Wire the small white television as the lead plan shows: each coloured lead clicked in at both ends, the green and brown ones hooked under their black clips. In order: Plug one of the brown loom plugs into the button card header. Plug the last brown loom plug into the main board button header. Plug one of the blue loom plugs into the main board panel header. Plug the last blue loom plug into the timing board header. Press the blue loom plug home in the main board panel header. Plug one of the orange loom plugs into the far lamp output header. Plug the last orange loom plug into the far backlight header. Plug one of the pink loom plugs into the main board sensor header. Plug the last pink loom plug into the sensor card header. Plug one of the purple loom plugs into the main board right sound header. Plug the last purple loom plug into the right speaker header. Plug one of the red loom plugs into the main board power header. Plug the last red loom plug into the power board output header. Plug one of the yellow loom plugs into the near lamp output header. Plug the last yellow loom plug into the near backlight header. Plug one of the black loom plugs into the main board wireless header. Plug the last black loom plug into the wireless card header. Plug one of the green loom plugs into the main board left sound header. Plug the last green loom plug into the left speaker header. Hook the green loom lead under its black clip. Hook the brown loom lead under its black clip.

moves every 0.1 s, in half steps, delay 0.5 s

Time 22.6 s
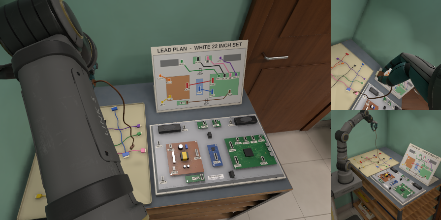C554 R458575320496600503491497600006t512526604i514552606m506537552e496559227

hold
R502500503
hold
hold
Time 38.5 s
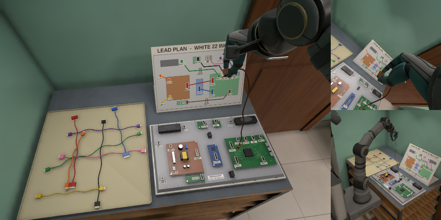C554 R535574329496600503491497600006t513526604i513551605m506537552e571559235

hold
hold
hold
hold
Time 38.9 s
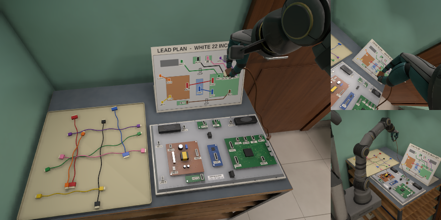C554 R534574328496600503491497600006t513526604i513551605m506537552e572559235

hold
hold
hold
hold
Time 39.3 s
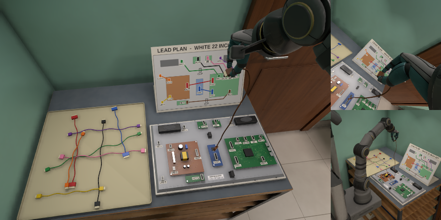C554 R535574328496600503491497600006t513526604i513551605m506537552e572559235

hold
Rt503513496
hold
hold
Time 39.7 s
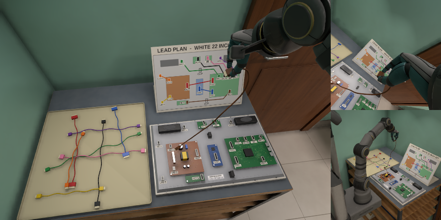C554 R535574328496600503491497600006t513526604i513551605m506537552e572559235

hold
hold
hold
hold
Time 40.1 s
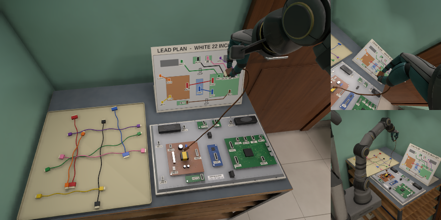C554 R535574328496600503491497600006t514526604i513551605m506537552e572559235

Rt500513496
hold
hold
hold
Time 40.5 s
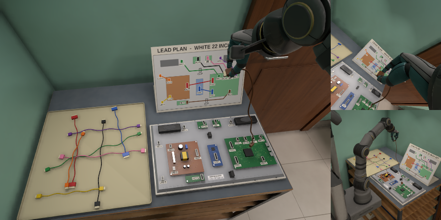C554 R535574328496600503491497600006t515526604i513551605m506537552e572559235

hold
hold
hold
hold
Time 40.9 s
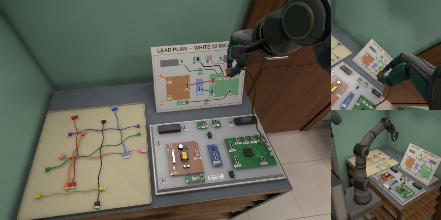C554 R535574328496600503491497600006t514526604i513551605m506537552e572559235

hold
hold
hold
hold
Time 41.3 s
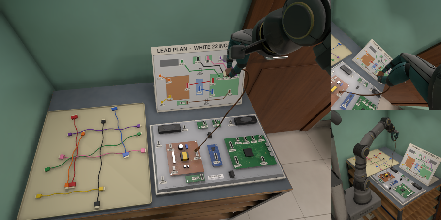C554 R535574328496600503491497600006t514526604i513551605m506537552e572559235

hold
hold
hold
hold
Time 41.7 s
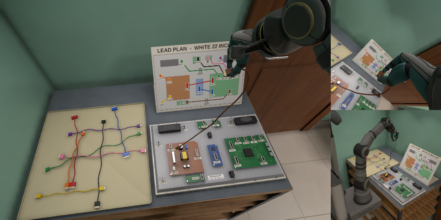C554 R535574328496600503491497600006t514526604i513551605m506537552e572559235

Rt499513496
hold
hold
hold
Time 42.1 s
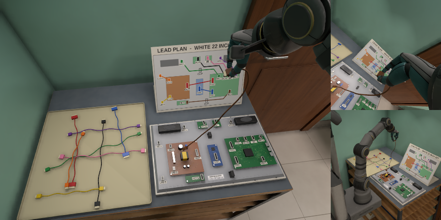C554 R535574328496600503491497600006t514526604i513551605m506537552e572559235

hold
hold
hold
hold
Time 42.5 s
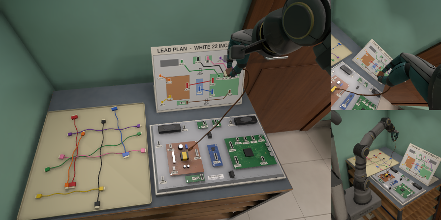C554 R535574328496600503491497600006t513526604i513551605m506537552e572559235

hold
hold
hold
hold
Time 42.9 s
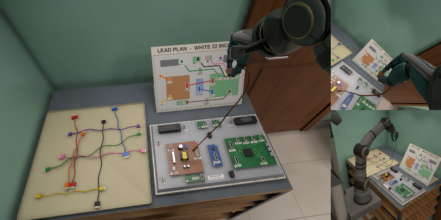C554 R535574328496600503491497600006t512526604i513551605m506537552e572559235

hold
hold
hold
hold
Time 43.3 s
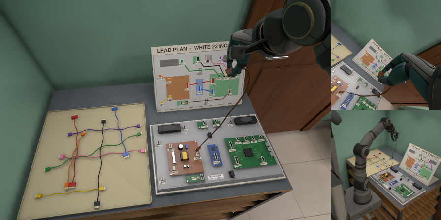C554 R535574328496600503491497600006t512526604i513551605m506537552e572559235

Rt502513496
hold
hold
hold
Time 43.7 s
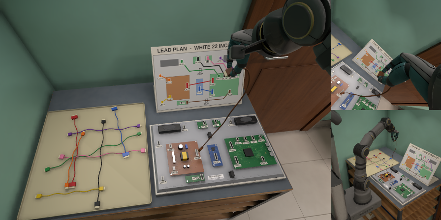C554 R535574328496600503491497600006t512526604i513551605m506537552e572559235

hold
hold
hold
hold
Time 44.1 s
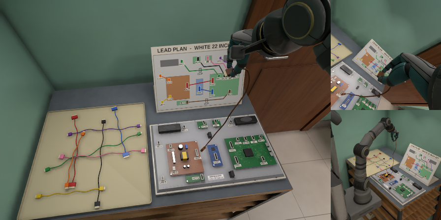C554 R535574328496600503491497600006t513526604i513551605m506537552e572559235

hold
hold
hold
hold
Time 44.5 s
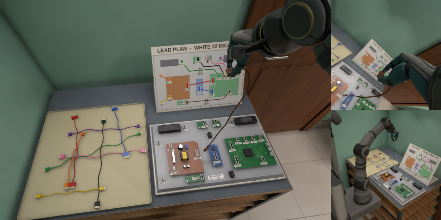C554 R535574328496600503491497600006t513526604i513551605m506537552e572559235

hold
hold
hold
hold
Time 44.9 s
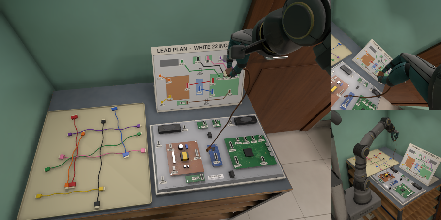C554 R535574328496600503491497600006t513526604i513551605m506537552e572559235

hold
hold
hold
hold
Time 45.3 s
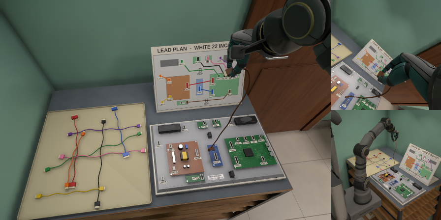C554 R535574328496600503491497600006t513526604i513551605m506537552e572559235

hold
hold
hold
hold
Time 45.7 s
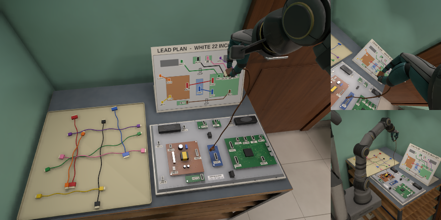C554 R535574328496600503491497600006t513526604i513551605m506537552e572559235

hold
hold
hold
hold
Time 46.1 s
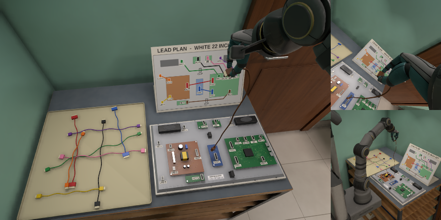C554 R535574328496600503491497600006t513526604i513551605m506537552e572559235

hold
hold
hold
hold
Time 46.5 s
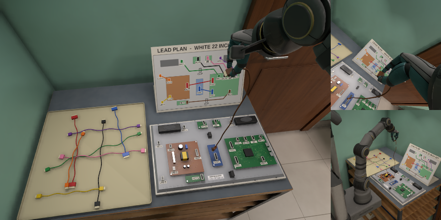C554 R535574328496600503491497600006t513526604i513551605m506537552e572559235

hold
hold
hold
hold
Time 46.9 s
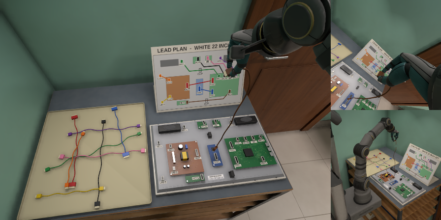C554 R535574328496600503491497600006t513526604i513551605m506537552e572559235

hold
hold
hold
hold
